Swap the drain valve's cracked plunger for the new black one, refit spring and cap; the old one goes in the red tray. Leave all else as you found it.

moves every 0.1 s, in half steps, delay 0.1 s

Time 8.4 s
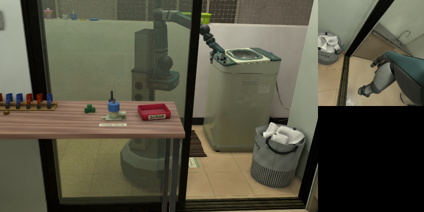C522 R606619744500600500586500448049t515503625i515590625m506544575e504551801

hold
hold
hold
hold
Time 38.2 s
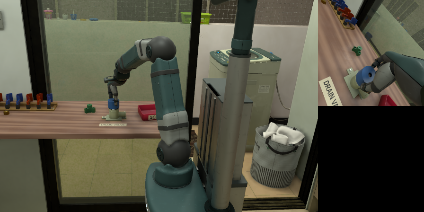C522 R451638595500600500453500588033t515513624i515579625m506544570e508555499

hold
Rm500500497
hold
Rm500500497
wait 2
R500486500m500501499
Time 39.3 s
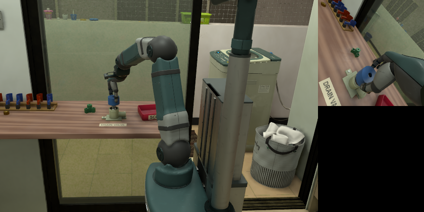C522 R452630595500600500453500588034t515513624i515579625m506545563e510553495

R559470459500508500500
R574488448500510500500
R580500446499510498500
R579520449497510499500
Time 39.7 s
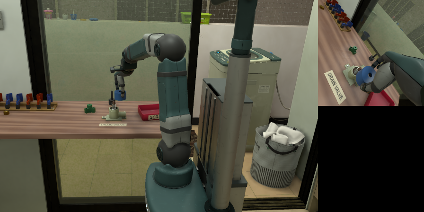C522 R463624587499600501457499590034t515513624i515579625m506545563e516550485

R572540454497512499500
R555560465500508500500
R537574479500506500500
R520580490
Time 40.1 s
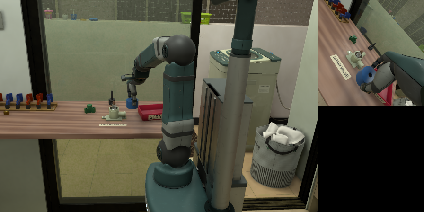C522 R477632577499600500464499593034t515513624i515579625m506545563e521549474

R507580497
R504566500
R503550501
R500532500
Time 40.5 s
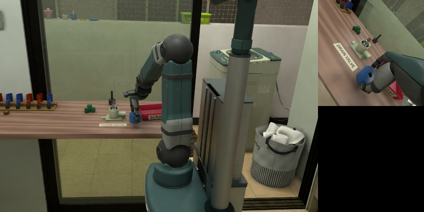C522 R480649576500600500466500594033t515513624i515579625m506545563e519550479

R500520500
R500508500
R500502500500500500500
hold
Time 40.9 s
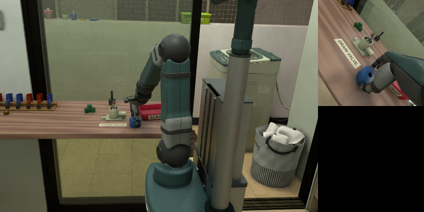C522 R480653576500600500466500594034t515513624i515579625m506545563e518550482

hold
Rt500512499i501489499
Rt500501500i500499500
Rt500498500i500502500
Rt500496500i500504500
Rt500492500i500508500m500499503
Ri500508500m500499506
Rt500496500i500505500
Ri500501500m500500506
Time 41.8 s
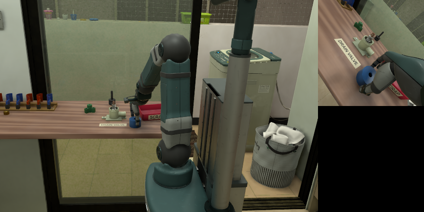C522 R480654576500600500466500594044t515506624i515587626m506544566e518550482

R500492500t500501500m500500506
R500478500
R500458500
R498438501
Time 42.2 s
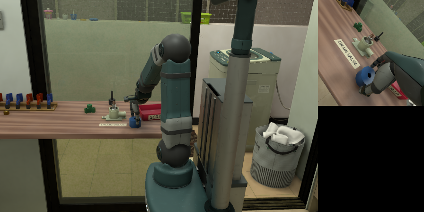C522 R480650576500600500466500594045t515506624i515588626m506544573e519550479

R491426506500498500500
R482422514500496500500
R467430524500494500500
R450446535500492500500
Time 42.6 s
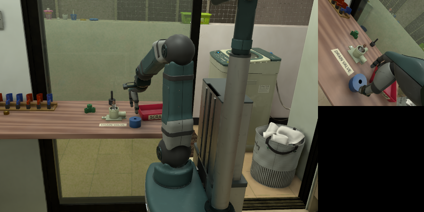C522 R478636577500600500465500594045t515506624i515588626m506544574e521549475

R433464547500490500500
R420484554500488500500
R419502555500490500500
R420514552500490500500
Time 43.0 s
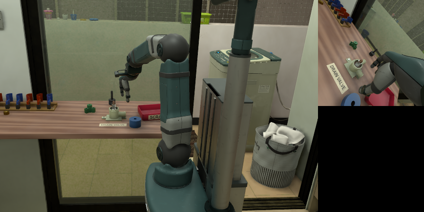C522 R463628588500600500457500590045t515506624i515588626m506544574e514551489

R436534539501492502500
R465560521
R487562505
R496548500
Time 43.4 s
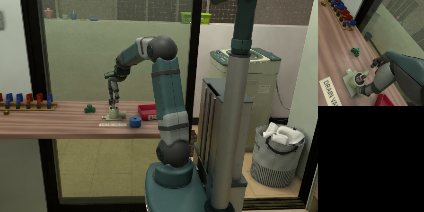C522 R452637595500600499453501588045t515506624i515588626m506544574e508555499

R500530500
R500512500
hold
hold
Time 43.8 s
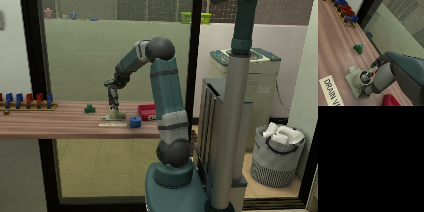C522 R451642595500600500453500588045t515506624i515588626m506544574e507555500

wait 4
Rt500511500i500489500
hold
Rt500511500i500489500
Rt500509500i500487500
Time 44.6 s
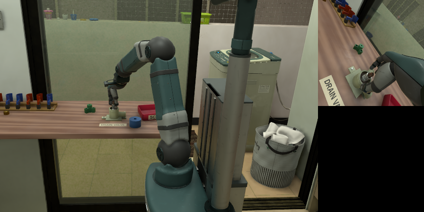C522 R451642595500600500453500588032t515514625i515579626m506544574e507555500

Rt500509500i500487500
Rt500509500i500486500
Rt500510500i500493500
Rt501511500i501493500
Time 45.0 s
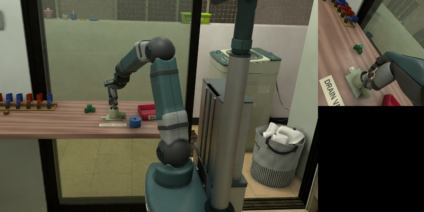C522 R451642595500600500453500588013t515526625i515563626m506544574e507555500

Rt501502499i501494499
Rt501505498i502490497m500500498
Rt501508497i502486496m500500497
Ri501490497
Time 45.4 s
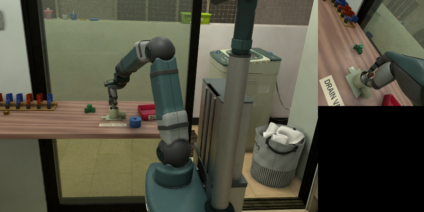C522 R451642595500600500453500588009t515528624i516560625m506544573e507555500

R502492499t500510497m500500497
R502480499m500500497
R500458500i502490497m500500497
R500436500t501510498m500500497
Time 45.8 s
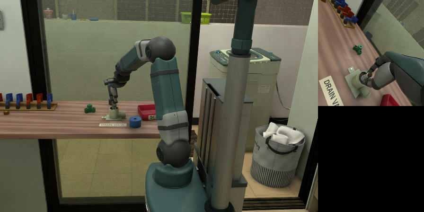C522 R452639595500600500453500588008t515529624i516559625m506544569e507555499

R490430496500496500500
R467440488500492500500m500500497
R440458481500488500500
R420478474500484500500
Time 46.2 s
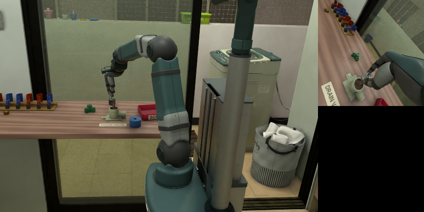C522 R445625593500600500448500586008t515529624i516559626m507544566e508554496

R411500471500482500500t502510498m500500497
R406518469500482500500
R417538471500484500500
R435562477500488500500
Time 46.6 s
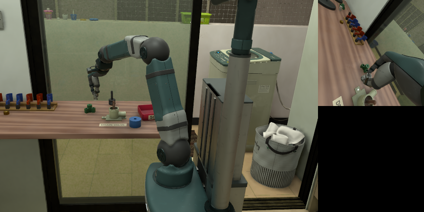C522 R428627588500600500438500579008t515529624i516559626m507544563e503556498

R456578483
R475582491501496502500
R489576494
R496566495
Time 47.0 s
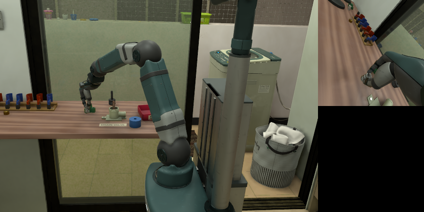C522 R420646585500600500434500576008t515529624i516559626m507544563e495560504

R499548498
R500530500
R500514500
hold
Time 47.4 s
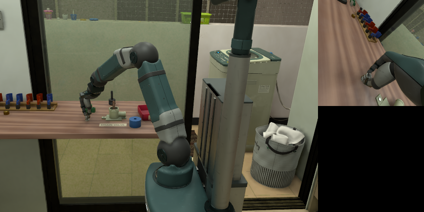C522 R420653585500600500434500576008t515529624i516559626m507544563e493561505

R500502500t503510497m500501500
hold
hold
Rt500505499i500495499
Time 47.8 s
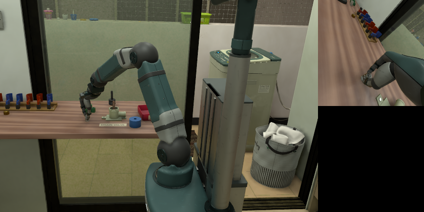C522 R420653585500600500434500576008t516529624i516559626m507545563e493561506

Rt499500500i500499500m500499500
Rt499498500i500502500
Rt499496500i500504499
Rt500493500i500511499m500500502
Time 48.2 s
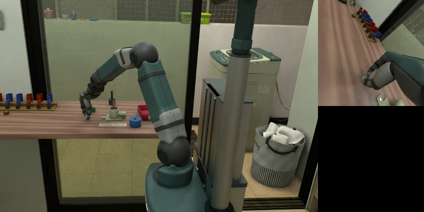C522 R420653585500600500434500576011t515527624i516561626m507544563e493561506

Rt500493500m500497504
Rt500498500i499507500m500499509
Rt500501500i499502500m500500508
R500492500t500503500m500501506
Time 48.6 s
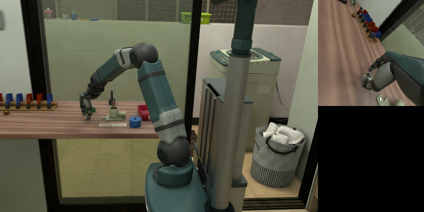C522 R420653585500600500434500576020t515521624i516570625m507542569e493561506

R500480500t500502500m500501503
R502462499
R503442501m499500501
R510430503500502500500
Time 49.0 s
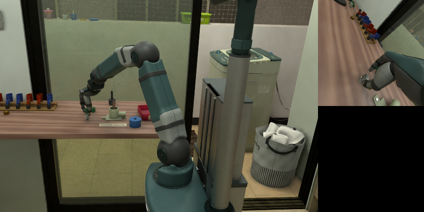C522 R420647585500600500435500576018t515524624i515571625m507543573e494560504

R517426506500504500500m500500501
R533432512500506500500
R552444518500510500500
R570462523499514498500
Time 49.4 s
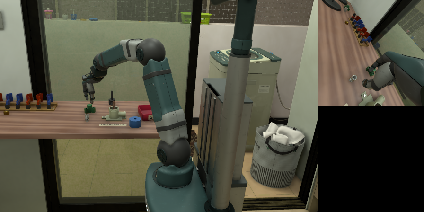C522 R426632587500600501437499578018t515524624i515571625m506543574e499557500

R582480527499516498500
R587496529500518500500
R590508530500518500500
R575528526499514498500
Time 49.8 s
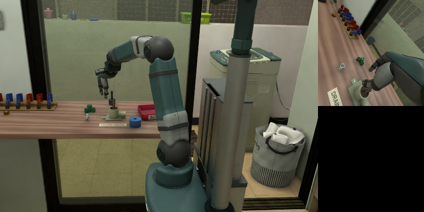C522 R443629592499600500448499585018t515524624i515571625m507543574e506554497

R545552516499508498500
R521556509
R508544503
R503526501
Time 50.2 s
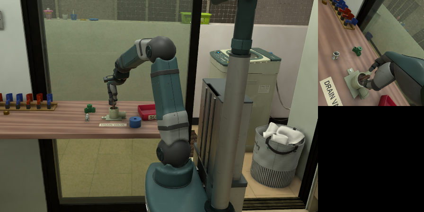C522 R451639595500600500452500588018t515524624i515571625m507543574e507555499

hold
hold
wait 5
Rt500511500i501489500
hold
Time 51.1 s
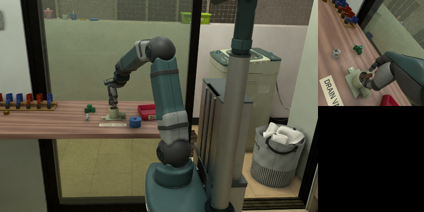C522 R451641595500600500452500588018t515524624i515571625m507543574e507555500

Rt500511500i501489500
Rt500502499i500498499
Rt500506498i500494498m500500498
Rt501511496i501490496m500500497
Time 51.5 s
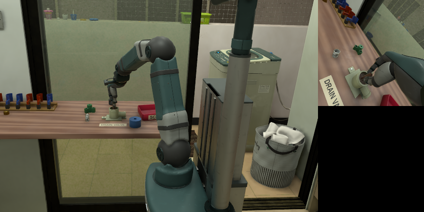C522 R451641595500600500452500588003t515533624i516559625m507543574e507555500

Rt501514496i502488496
Rt501513496m500500497
R501492502t501513496m500500497
R500476500i501490497m500500497
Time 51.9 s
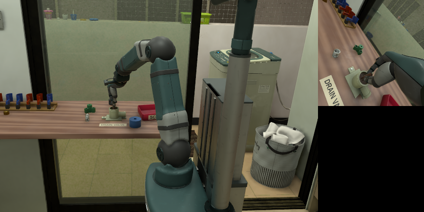C522 R452641595500600500452500588000t516535624i517557624m507543571e507555500

R500452500501502502500i501489496m500500497
R502426499t501513496i502487496m500500497
R516420502500502500500
R539422510500508500500t501514495i502487495m500500497
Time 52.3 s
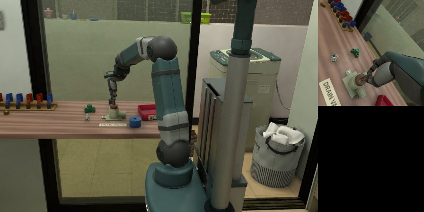C522 R453628596500600500454500589000t515536624i516557625m507544567e509554496

R562444516500512500500
R582480521500516500500
R594498524500520500500t501510497i501491497m500501498
R601498526500520500500t501508498i501493498
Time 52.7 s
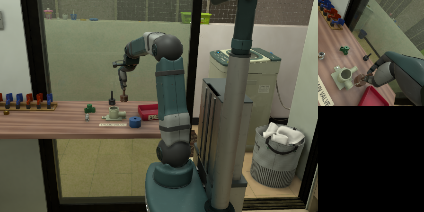C522 R466621599500600500463500593000t515536624i516557625m507544565e513552493

R604500527499522498500t501510497i501491497
R607508530499522498500t502512496i502489496
R602518528499520498500t502513496i502487496
R597532526500520500500t502515495i503486495
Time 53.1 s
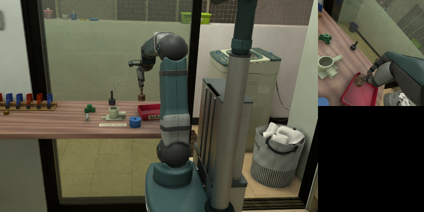C522 R488622605500600500478500598000t515536624i516557625m507545563e517552493

R577550520500516500500
R550568512500510500500i502486494
R526572505t501511497i501488496
R512564502t501507498i500493497m500501499
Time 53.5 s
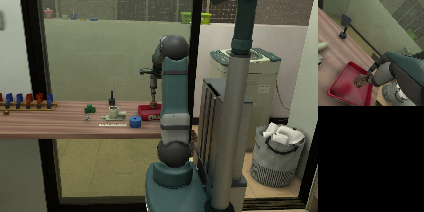C522 R501636608500600500489500599000t515536624i516557625m507545563e519553498

R504546500t501506498i501495498
R502528499t501506498m500500501
R500514500
R500506500500500500500
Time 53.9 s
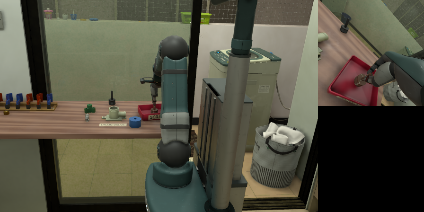C522 R502643609500600500489500599000t515536624i516557625m507545563e518554500

Rt501509498i501492498
Rt501510497i501491497
Rt502512497i502489497m500500499
Rt501506498i501495498
Rt500499500i500501500m500500501
Rt500497500i500503500m500500501
Rt500496500i499504500
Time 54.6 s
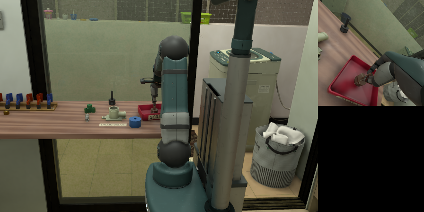C522 R502643609500600500489500599001t515535624i516558625m507545564e518554500

R500502500t500489500i499511500m500500502
Ri499511500m500499505
Ri499508500m499500504
Rm499499507
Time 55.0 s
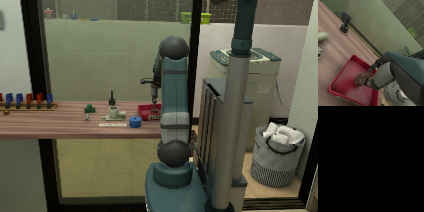C522 R502643609500600500489500599016t515525624i516568625m507544567e518554500

hold
Rm500500502
R500492500m500500502
R500478500m500500502
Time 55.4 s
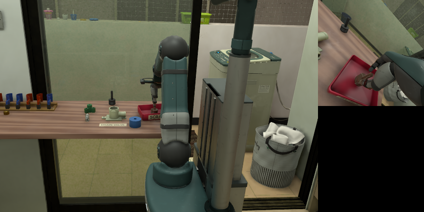C522 R502643609500600500489500599018t515524624i515570625m506544572e518554500

R494460502500498500500m500500502
R484442509500496500500
R466442518500494500500m500500501
R444458531500490500500
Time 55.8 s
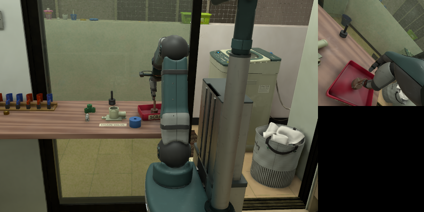C522 R500633610500600500487500599018t515523624i515570625m506543574e518553498

R427476543500488500500
R419488546500486500500
R413492546500486500500
R409494548500486500500
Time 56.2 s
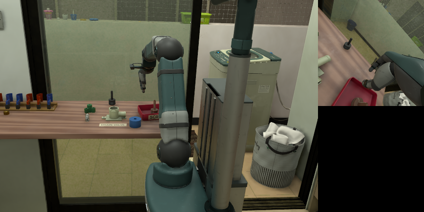C522 R482628620500600500476500597018t515523624i515570625m506543574e513558509

R407498548501488502500
R405502549501488502500
R406504551503488501500
R408508550503488501500
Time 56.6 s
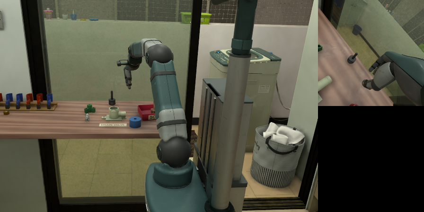C522 R464628630500600499468501595018t515523624i515570625m506543574e507565519

R411512547501490502500
R417518545501490502500
R434524535503492501500
R459526521
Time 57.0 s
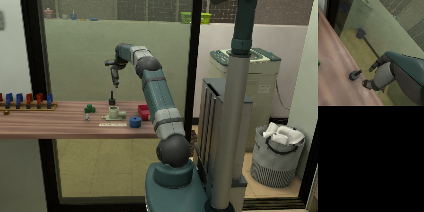C522 R446631640500600499461501592018t515523624i515570625m506543574e497579533

R482518509
R494508502
R497502499500500500500
hold
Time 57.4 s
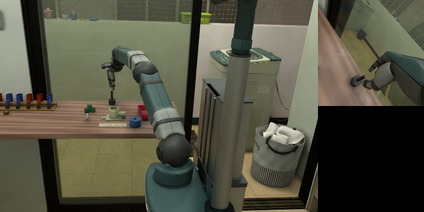C522 R442635642500600500460500592018t515523624i515570625m506543574e494585536

hold
hold
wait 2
R499508503
R499516503
